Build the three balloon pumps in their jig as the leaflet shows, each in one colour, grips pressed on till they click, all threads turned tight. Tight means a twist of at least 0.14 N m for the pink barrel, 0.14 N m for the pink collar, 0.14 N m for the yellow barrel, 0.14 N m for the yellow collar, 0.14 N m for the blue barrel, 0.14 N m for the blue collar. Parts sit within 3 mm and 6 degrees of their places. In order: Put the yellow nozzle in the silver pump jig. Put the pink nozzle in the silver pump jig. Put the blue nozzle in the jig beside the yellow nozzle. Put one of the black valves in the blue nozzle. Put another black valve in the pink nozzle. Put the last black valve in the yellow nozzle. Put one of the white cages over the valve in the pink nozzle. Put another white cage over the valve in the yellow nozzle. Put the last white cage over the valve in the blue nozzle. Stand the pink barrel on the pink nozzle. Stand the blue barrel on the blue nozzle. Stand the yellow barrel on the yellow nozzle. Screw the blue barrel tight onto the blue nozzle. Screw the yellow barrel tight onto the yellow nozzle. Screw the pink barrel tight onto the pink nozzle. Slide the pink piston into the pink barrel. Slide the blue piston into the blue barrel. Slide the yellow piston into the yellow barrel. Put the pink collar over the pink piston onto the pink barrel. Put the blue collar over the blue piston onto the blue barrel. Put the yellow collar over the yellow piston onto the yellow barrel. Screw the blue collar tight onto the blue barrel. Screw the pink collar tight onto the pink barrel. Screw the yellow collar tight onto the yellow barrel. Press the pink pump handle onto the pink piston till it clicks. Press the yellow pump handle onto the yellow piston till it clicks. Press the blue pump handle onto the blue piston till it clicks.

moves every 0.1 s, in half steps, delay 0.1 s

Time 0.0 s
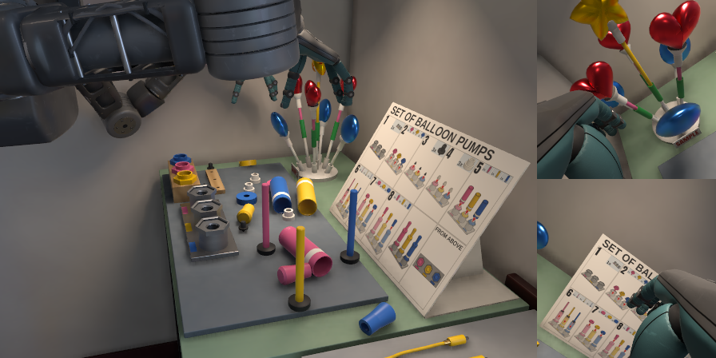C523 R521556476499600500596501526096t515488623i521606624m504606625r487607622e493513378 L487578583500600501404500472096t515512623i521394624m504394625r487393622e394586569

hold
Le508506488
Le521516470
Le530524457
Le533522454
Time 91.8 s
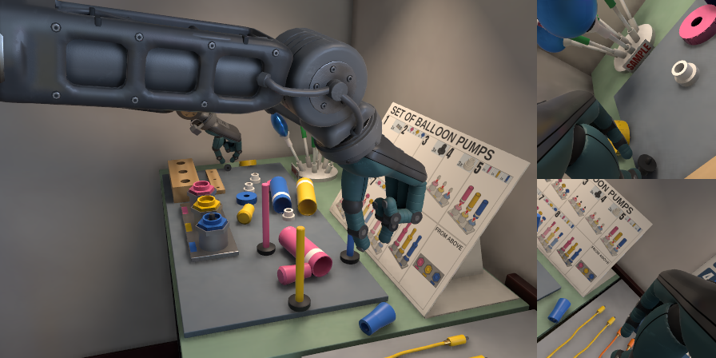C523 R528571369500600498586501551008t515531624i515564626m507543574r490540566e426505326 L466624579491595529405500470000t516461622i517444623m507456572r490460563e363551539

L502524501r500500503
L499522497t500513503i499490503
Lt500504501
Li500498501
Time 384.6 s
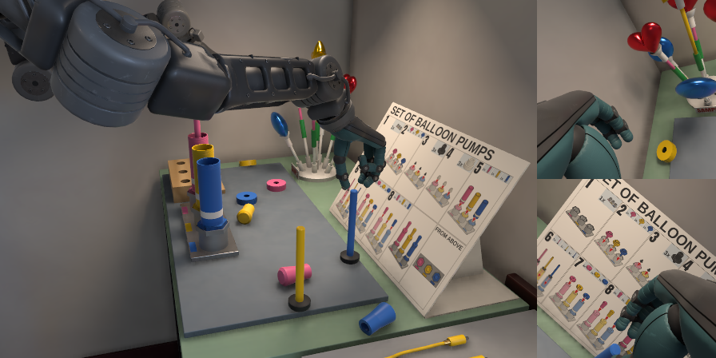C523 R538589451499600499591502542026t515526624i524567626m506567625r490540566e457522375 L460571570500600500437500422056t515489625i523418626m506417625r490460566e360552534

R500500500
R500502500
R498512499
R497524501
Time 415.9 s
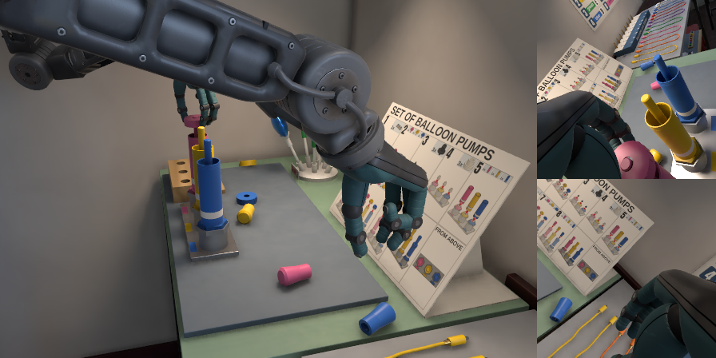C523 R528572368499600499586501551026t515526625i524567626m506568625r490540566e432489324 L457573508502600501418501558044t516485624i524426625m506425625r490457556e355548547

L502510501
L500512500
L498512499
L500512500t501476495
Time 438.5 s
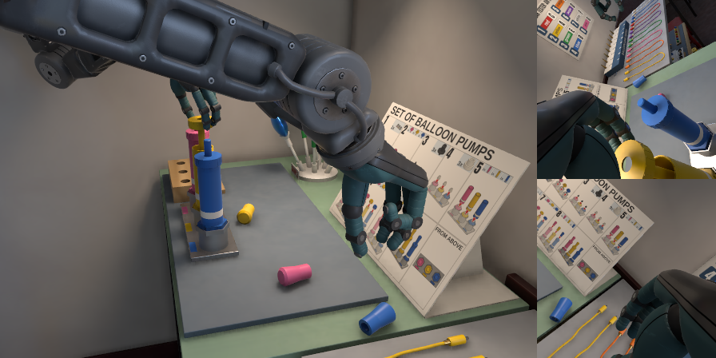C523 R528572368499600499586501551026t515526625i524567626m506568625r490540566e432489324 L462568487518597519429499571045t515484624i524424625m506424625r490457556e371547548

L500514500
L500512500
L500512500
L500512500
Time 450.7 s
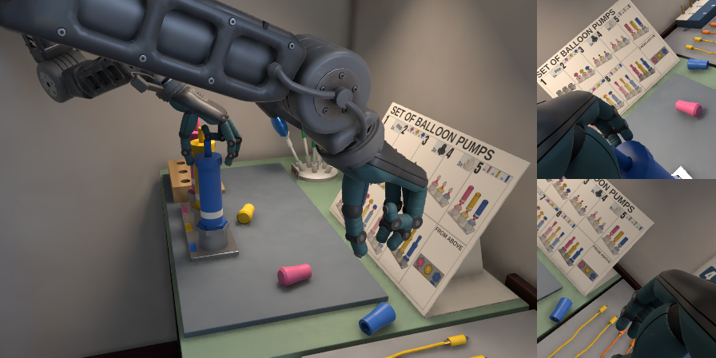C523 R528572368499600499586501551026t515526625i524567626m506568625r490540566e432489324 L469582466500600500400500495058t515490624i524417625m506416625r490460566e380552527

Li500505500m500505500
Lt500496500i500505500m500505500
Lt500496500i500505500m500505500
Lt500501500i500501500m500502500
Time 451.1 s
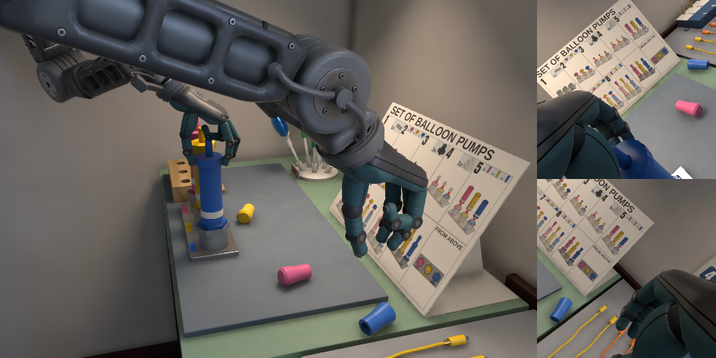C523 R528572368499600499586501551026t515526625i524567626m506568625r490540566e432489324 L469582466500600500400500495047t515486625i524424625m506423625r490460566e380552527

Lt501493499i499502500m500502499
Lt501484498i499505499m500505498r500500497
Lt501478497i499508499m500508498
Lt501481497i499509499r500500497
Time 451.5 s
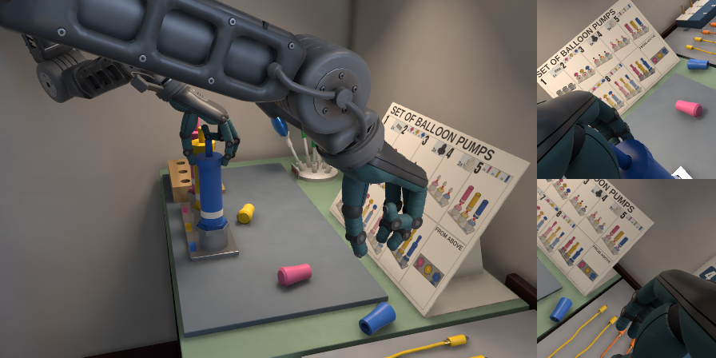C523 R528572368499600499586501551026t515526625i524567626m506568625r490540566e432489324 L469582466500600500400500495046t515484624i524424625m506423625r490460564e380552527

L500500500500510500500t501480496i499511498m500511497r500500497
L501500498500530500500
L500502500500558500500r500500497
L500502500500586500500
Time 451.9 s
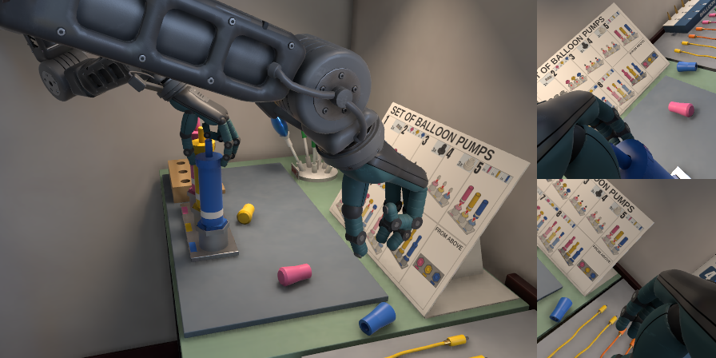C523 R528572368499600499586501551026t515526625i524567626m506568625r490540566e432489324 L469582465500600500401500515045t515484624i524425625m506424625r490460560e382550532

L500502500500606500500m500510498r500499497
L500502500500614500500
L500502500500614500500
L500502500500614500500r500499499
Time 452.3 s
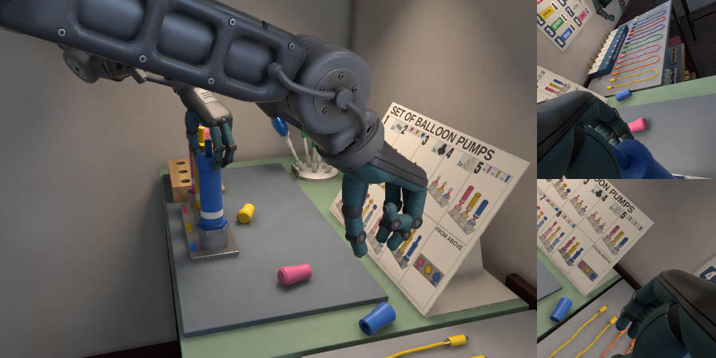C523 R528572368499600499586501551026t515526625i524567626m506568625r490540566e432489324 L469582466500600501438499579045t515484624i524425625m506424625r490459557e393541549

L500502500499614502500
L499502502499616502500
L498502499499616502500r499499499
L498502499499616502500
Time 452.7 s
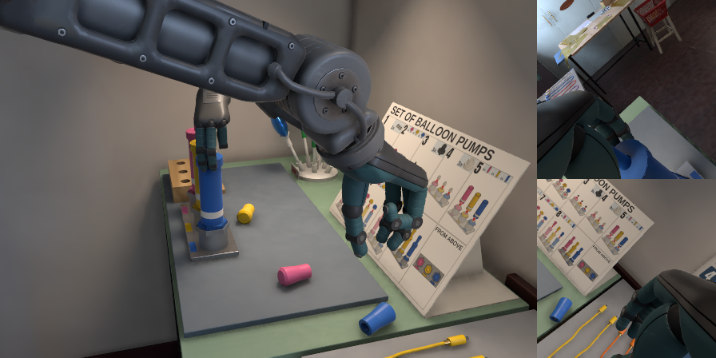C523 R528572368499600499586501551026t515526625i524567626m506568625r490540566e432489324 L469582466500600501512499599045t515484624i524425625m506424625r490458556e410531548

L498502499500614500500
L497502501502614501500
L497502501502606501500
L500500500502588501500
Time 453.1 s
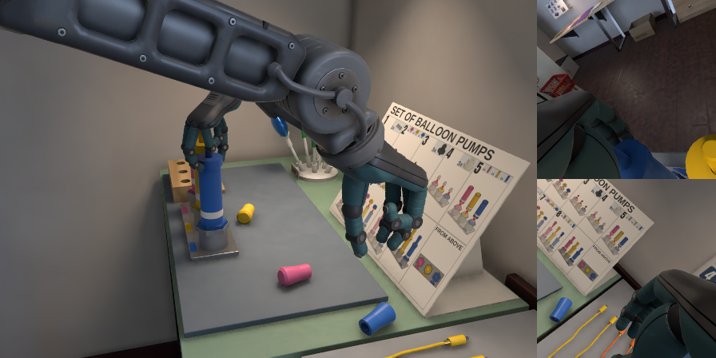C523 R528572368499600499586501551026t515526625i524567626m506568625r490540566e432489324 L469582466500600500573500569045t515484624i524425625m506424625r489457556e421525538

L500500500502560501500
L499502502502530501500
hold
hold
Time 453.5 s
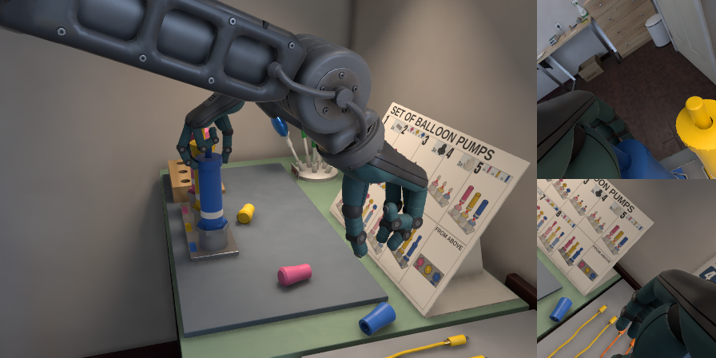C523 R528572368499600499586501551026t515526625i524567626m506568625r490540566e432489324 L469582466500600499592501539045t515484624i524425625m506424625r489457556e427520528

hold
L501500498t500485497i499507499m500507498
L501500498501494498500t500495500i500502500m500502500
L501500498501482498500t500501500i500499500m500499500
L500500500500464500500t500503500i500497500m500497500
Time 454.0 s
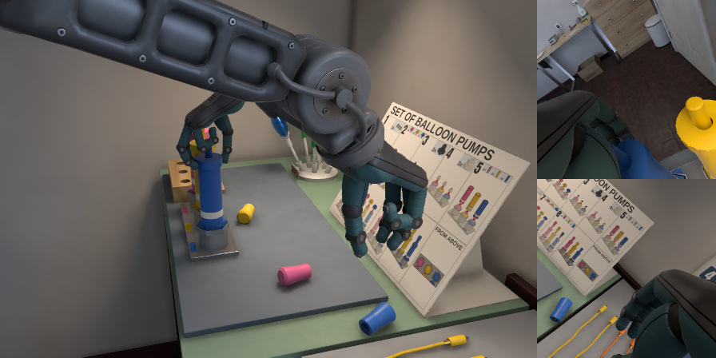C523 R528572368499600499586501551026t515526625i524567626m506568625r490540566e432489324 L469582466500600500591500542046t515485624i524424625m506424625r489457556e427521529

L500500500500432500500t500504500i500495500m500495500
L500500500500404500500t500505500i500493500m500494500r500502504
L499500502500390500500t500503500r500501505
L500500500498386499500t500501500i500498500r501501505
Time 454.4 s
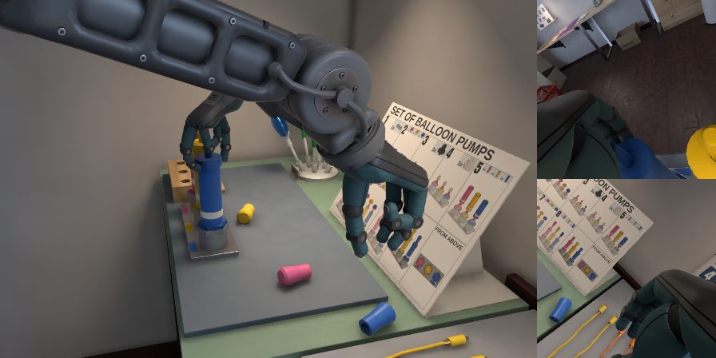C523 R528572368499600499586501551026t515526625i524567626m506568625r490540566e432489324 L469582466500600501566499575055t515489624i524419625m506419625r489458557e421525537

L501500498498384499500r501501506
L500500500497386501500
L500500500497388501500r500501504
L500500500498390499500
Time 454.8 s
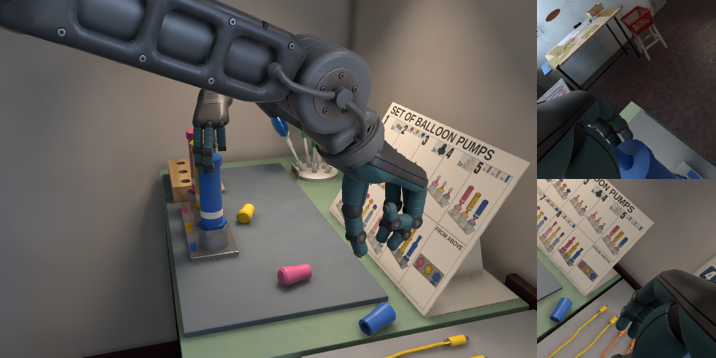C523 R528572368499600499586501551026t515526625i524567626m506568625r490540566e432489324 L469582466499600501493499600059t515490624i524417625m506416625r490460564e406533549

L501500498499388497500
L501500498499386497500
L501500498498384499500
L502500501500386500500
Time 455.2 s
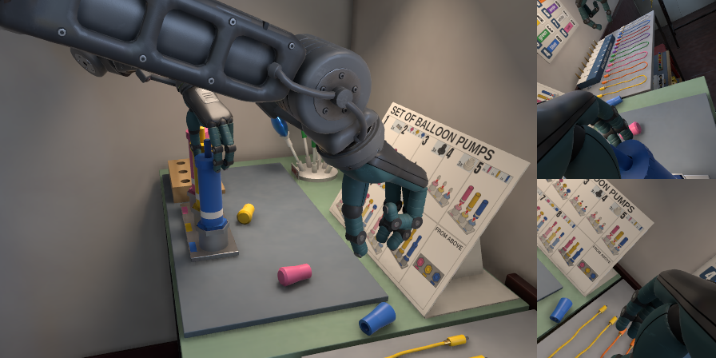C523 R528572368499600499586501551026t515526625i524567626m506568625r490540566e432489324 L469582466499600500425499566059t515490624i524417625m506416625r490460566e391542548

L502500501500400500500
L500498500503420499500
L500498500503452499500
L500500500
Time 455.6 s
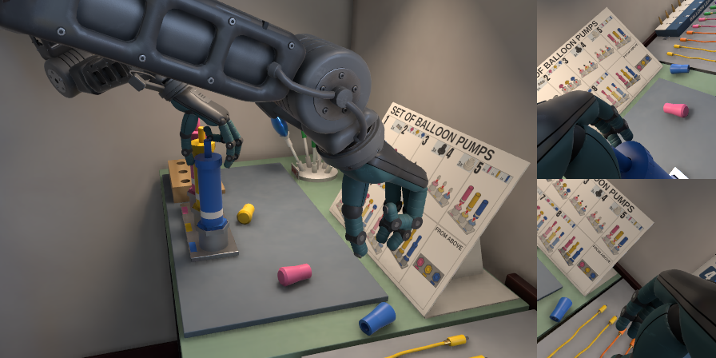C523 R528572368499600499586501551026t515526625i524567626m506568625r490540566e432489324 L469582466500600499400500504059t515490624i524417625m506416625r490460566e382551531

hold
hold
hold
Lt500495500i500505500m500505500
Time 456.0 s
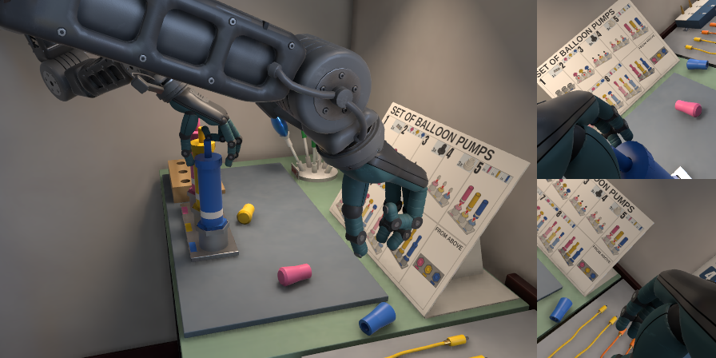C523 R528572368499600499586501551026t515526625i524567626m506568625r490540566e432489324 L469582466500600500400500495059t515490624i524417625m506416625r490460566e382551528

hold
Lt500495500i500505500m500505500
Lt500496500i500505500m501505500
Lt500496500i500505500m501505500
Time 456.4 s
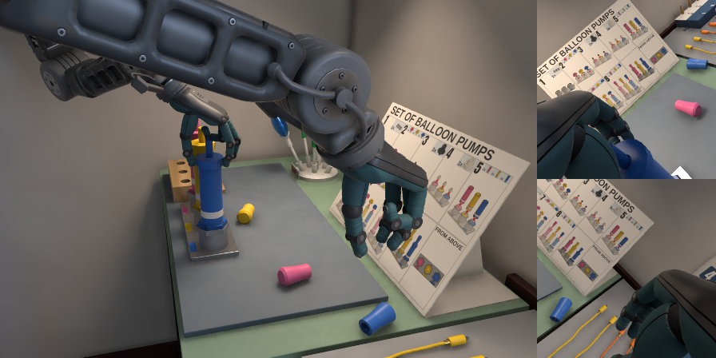C523 R528572368499600499586501551026t515526625i524567626m506568625r490540566e432489324 L469582466500600500400500495048t515486625i524423625m506422625r490460566e382551528

Lt500501500i500502500m500501500
Lt500493499i499502499m500502499r500500499
Lt501485498i499505499m500505498r500500497
Lt501478497i499508499m500508498
Lt501480497i499509499m499509498r500500497
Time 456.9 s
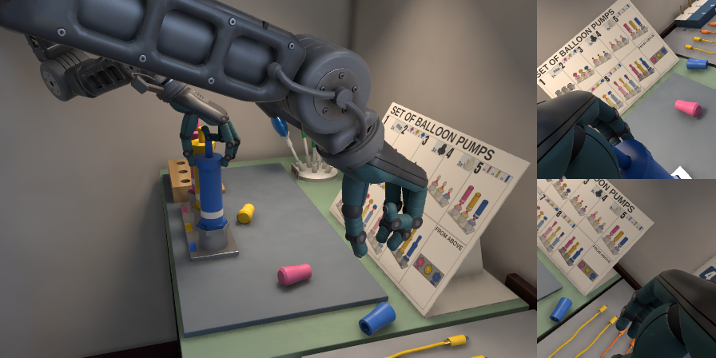C523 R528572368499600499586501551026t515526625i524567626m506568625r490540566e432489324 L469582466500600500400500495046t515485624i524424625m507424625r490460564e382551528

L500500500500508500500t501480497i499511499m499511498r500500497
L500500500500526500500i499511498r500500497
L500500500500554500500r500500497
L500500500500584500500t501480496m500510497r500499497
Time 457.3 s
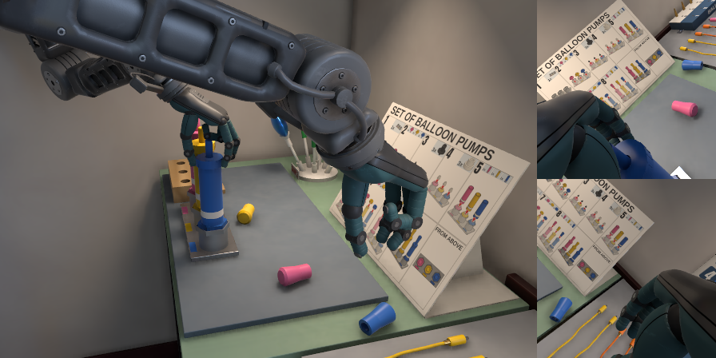C523 R528572368499600499586501551026t515526625i524567626m506568625r490540566e432489324 L469582466500600500400500503045t515484625i524425625m506424625r490460561e382551530

L500500500500604500500
L500500500500614500500
L500500500500614500500i499509499m500509498r500499498
L500500500500614500500
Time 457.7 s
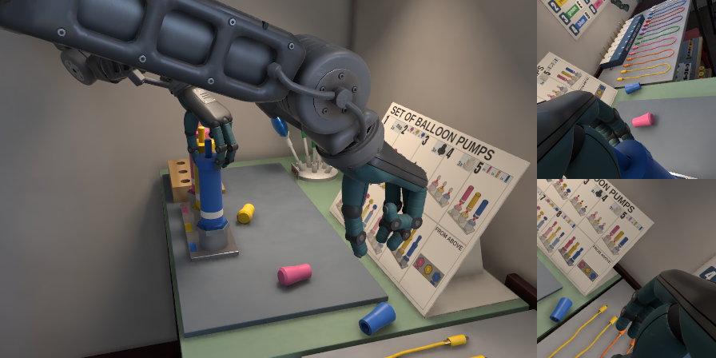C523 R528572368499600499586501551026t515526625i524567626m506568625r490540566e432489324 L469582466500600501423499564045t515485625i524425625m506425625r490459558e390543546

L500500500499614502500
L502502501499616502500r500499499
L500502500499616502500
L498502499499616502500
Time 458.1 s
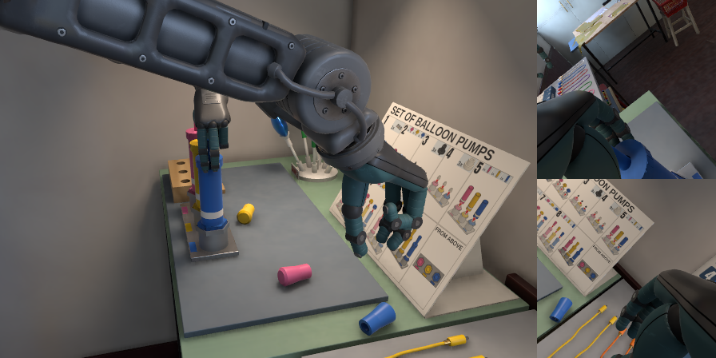C523 R528572368499600499586501551026t515526625i524567626m506568625r490540566e432489324 L469582466500600501490499600045t516484624i524425625m506424625r490458556e406532551

L498502499499614502500
L500500500502614501500
L500500500502606501500
L500500500502590501500
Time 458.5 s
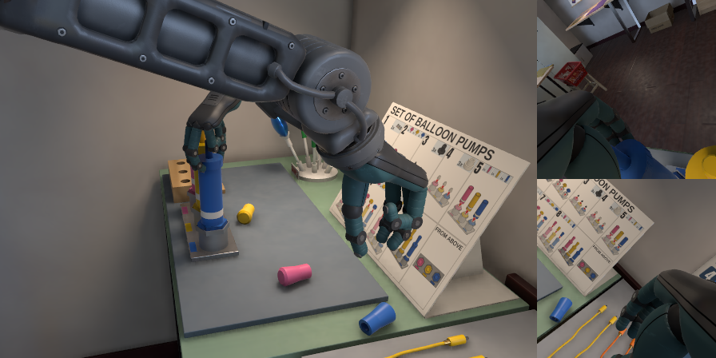C523 R528572368499600499586501551026t515526625i524567626m506568625r490540566e432489324 L469582466500600500571500570045t516484624i524425626m506424625r490457556e424522534

L500500500502564501500
L500500500503534499500
hold
hold
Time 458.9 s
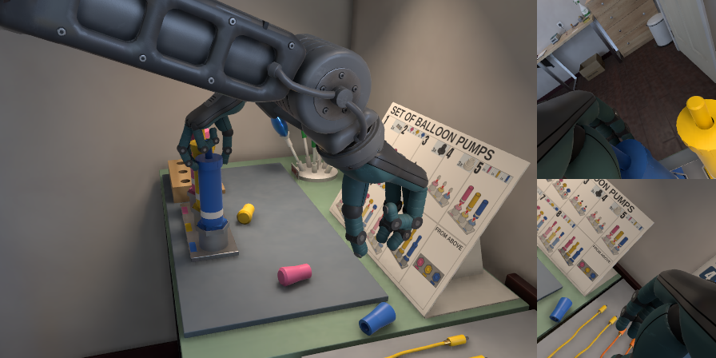C523 R528572368499600499586501551026t515526625i524567626m506568625r490540566e432489324 L469582466500600500592500539045t516484624i524425626m506424625r490457556e428519528

L500500500500498500500t499484497i499508499m500508498
L500500500500494500500t500494499i500503499m500503499
L500500500500482500500t500501500i500499500m500499500
L502500501501464498500t501503500i500497500m500497500
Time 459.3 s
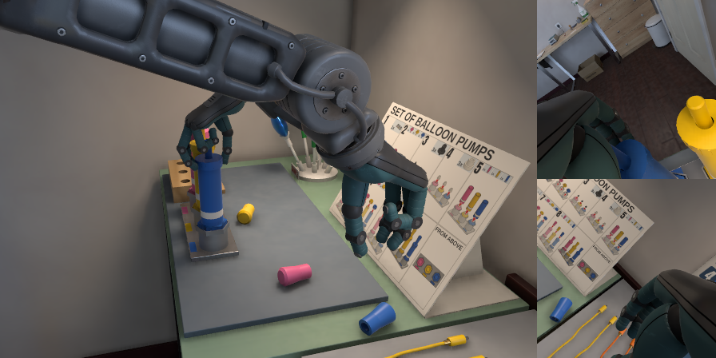C523 R528572368499600499586501551026t515526625i524567626m506568625r490540566e432489324 L469582466499600500591501542046t515485624i524424625m506424625r490457556e427520529

L502500501501432498500t500504500i500495500m500495500
L500500500500404500500t500506500i500492500m500493500r500501504
L498500499497390501500t500503500i500495500m500495500r500501505e434538581
L500500500498386499500t500501500r500501506
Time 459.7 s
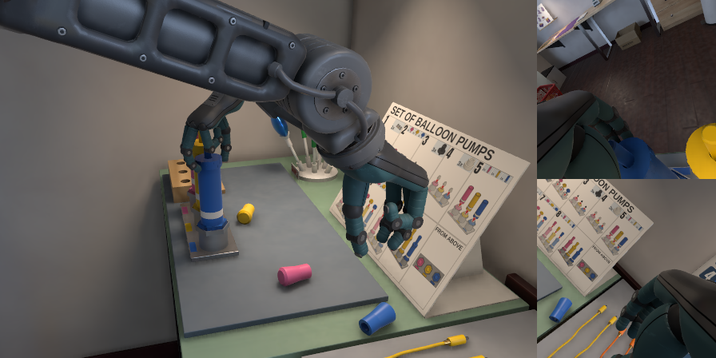C523 R528572368499600499586501551026t515526625i524567626m506568625r490540566e432489324 L469582466500600501566499575056t515489624i524419625m506419625r490458557e421525537

L502500501498386499500t500499500r500501505
L500500500498386499500r500501505
L499500497498388499500
L501500498498388499500
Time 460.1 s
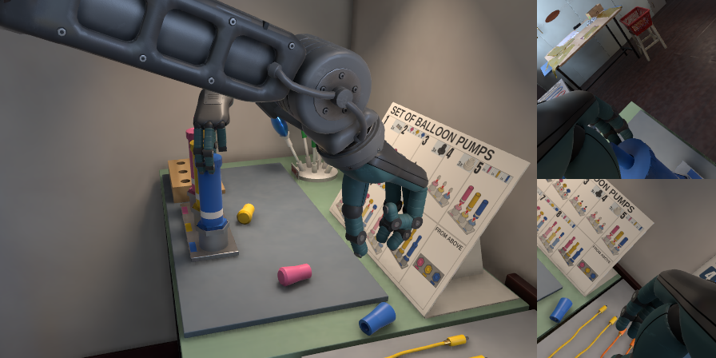C523 R528572368499600499586501551026t515526625i524567626m506568625r490540566e432489324 L469582466500600501483499599059t515490624i524417625m506416625r490459565e403533552

L501500498498388499500e427552486
L501500498498386499500
L499500497498386499500
L500500500500386500500
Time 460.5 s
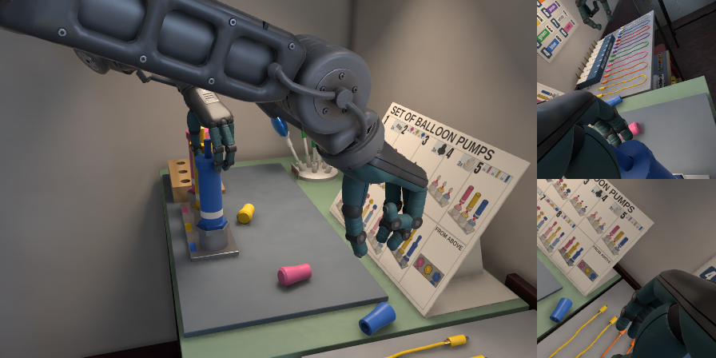C523 R528572368499600499586501551026t515526625i524567626m506568625r490540566e432489324 L469583466499600500425499566059t515490624i524417625m506416625r490459566e393541549

L502500501501400498500
L502498501503420499500
L500500500503452499500
hold
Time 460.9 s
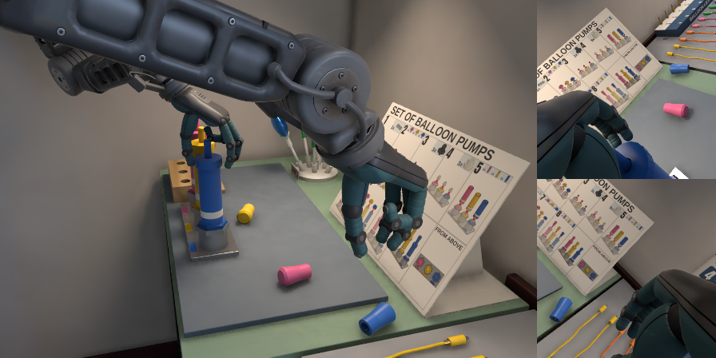C523 R528572368499600499586501551026t515526625i524567626m506568625r490540566e432489324 L469582466500600499400500499059t515490624i524417625m506416625r490459566e383550531

hold
hold
L500500500500500500500
Lt500495500i500505500m500505500
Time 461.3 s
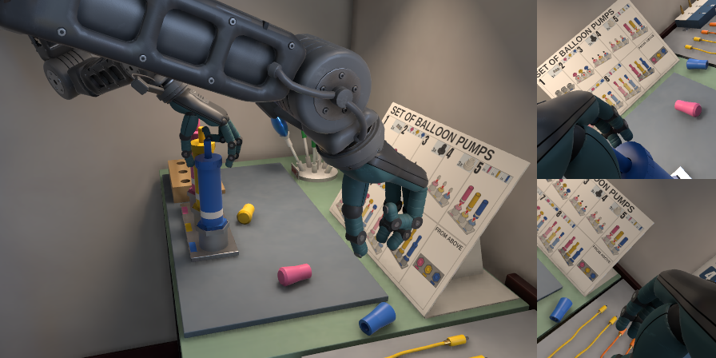C523 R528572368499600499586501551026t515526625i524567626m506568625r490540566e432489324 L469583466500600500400500495059t515490624i524417625m506416625r490459566e383551530

hold
Li500505500m500505500
Lt500496500i500505500m500505500
Lt500496500i500505500m500505500
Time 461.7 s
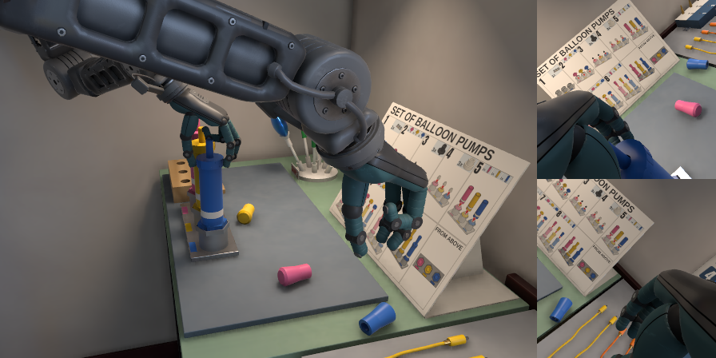C523 R528572368499600499586501551026t515526625i524567626m506568625r490540566e432489324 L469583466500600500400500495049t516486624i524422625m506421626r490459566e383551530

Lt499501500i500505500m501505500
Lt500494499i500502499m500502499
Lt500485498i499504499m500504498r500500497
Lt502477496i499507498m500507497
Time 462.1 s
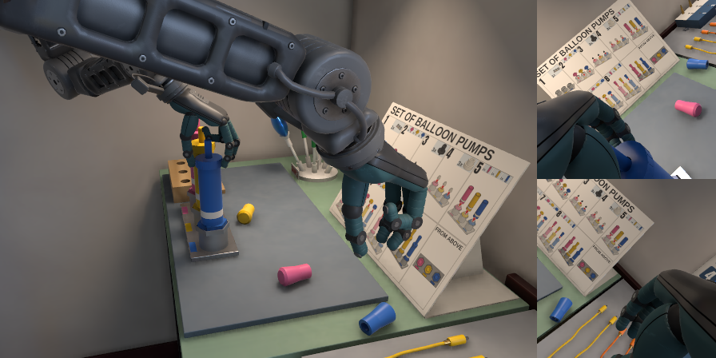C523 R528572368499600499586501551026t515526625i524567626m506568625r490540566e432489324 L469583466500600500400500495046t515485624i524424625m506424625r490459565e383551530

Lt502480497m500509498r500500497
L501498498500508500500t502480497i499511499m500511498r500500497
L501498498500526500500
L501500498500554500500r500500497
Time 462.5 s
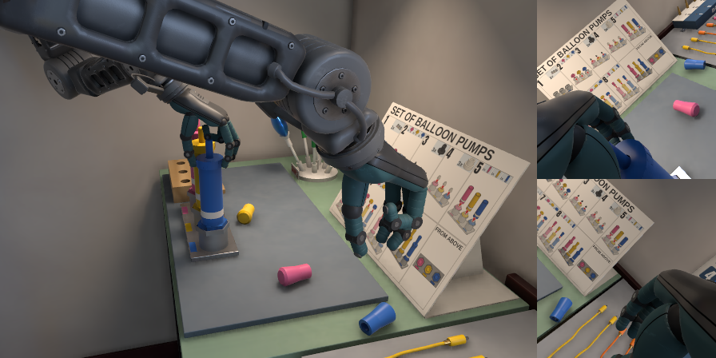C523 R528572368499600499586501551026t515526625i524567626m506568625r490540566e432489324 L469583465500600500400500503045t516484624i524425626m506424625r490459561e384550532

L500500500500584500500e530464584
L499502502501604498500t500479496i499510498r500499497
L501502503501614498500
L500502500500614500500
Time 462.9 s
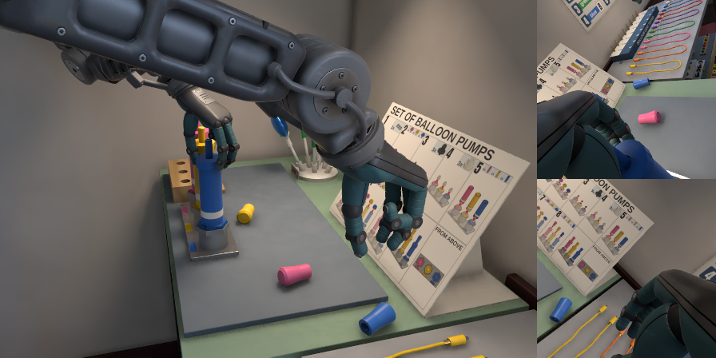C523 R528572368499600499586501551026t515526625i524567626m506568625r490540566e432488324 L469583465500600501423500563045t516485624i524425625m506425626r490459558e392541548

L500500500499612502500i499509498m500509497r500499498
L499500502499610502500e573450511
L502500501499612502500
L501500498499614502500
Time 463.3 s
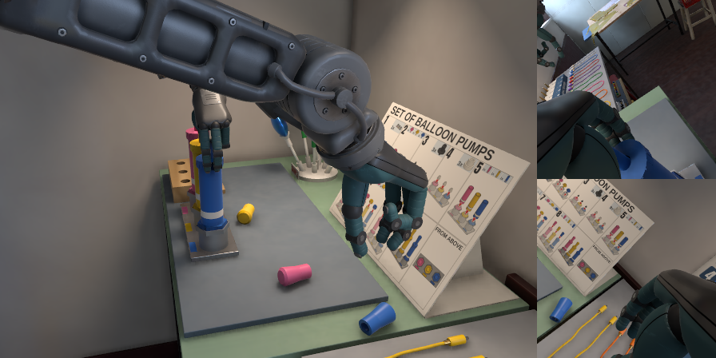C523 R528572368499600499586501551026t515526625i524567626m506568625r490540566e432489324 L469583466500600501479499598045t516484624i524425625m506424625r490458556e403532553

L500500500500614500500
L498500499500614500500
L498500499502616501500
L500500500502610501500
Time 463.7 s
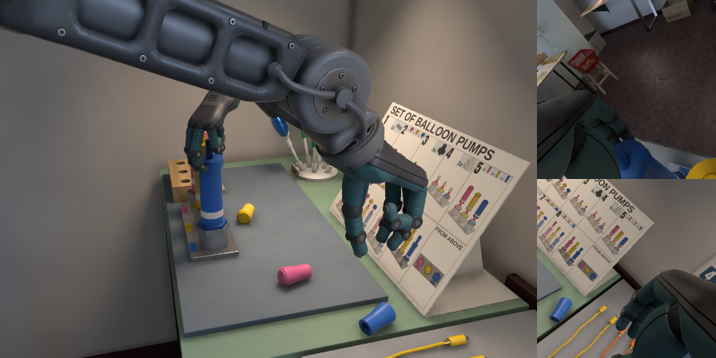C523 R528572368499600499586501551026t515526625i524567626m506568625r490540566e432489324 L469583466501600500554500584045t516484624i524425625m506424625r490458556e418525543

L500500500502592501500
L499500502502566501500
L499500502502536501500
hold
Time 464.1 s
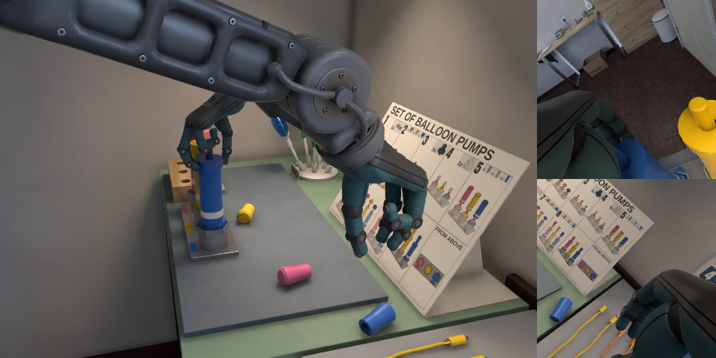C523 R528572368499600499586501551026t515526625i524567626m506568625r490540566e432489324 L469583466500600499592500540045t516484624i524425625m506424625r490458556e428519528

hold
L500500500501498498500t501482497i499508499m500508498r500499500
L501498498501494498500t500493499i500503499m500503499
L503498499500482500500t500501500i500499500m500499500r500501500
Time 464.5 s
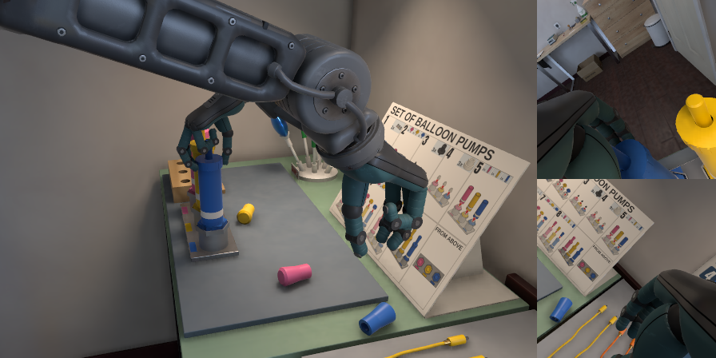C523 R528572368499600499586501551026t515526625i524567626m506568625r490540566e432489324 L469583466500600500591500540045t516485624i524425625m506424625r490457556e428519528

L503498499500464500500t500503500i500497500m500497500r500501500
L500500500500432500500t500504500i500496500m500496500
L500502500500404500500t500505500i500493500m500493500r500501504e450532576
L499502502500390500500t500503500m500495500r500501505
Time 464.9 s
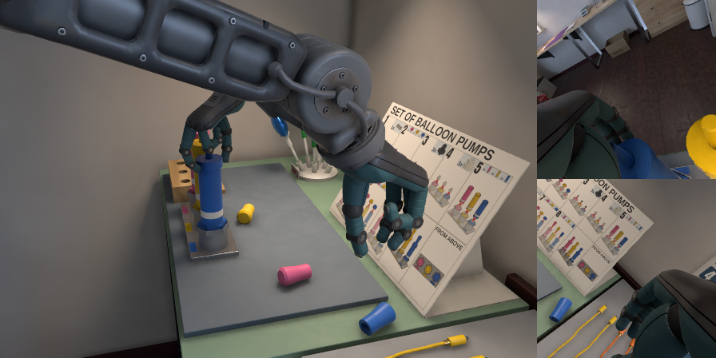C523 R528572368499600499586501551026t515526625i524567626m506568625r490540566e432489324 L469583465500600501566500575055t516489625i524420625m506419625r490458557e422523537

L500500500498386499500r500500507
L500500500498386499500r500501506
L500500500498386499500r500501505
L500500500498388499500t499499500
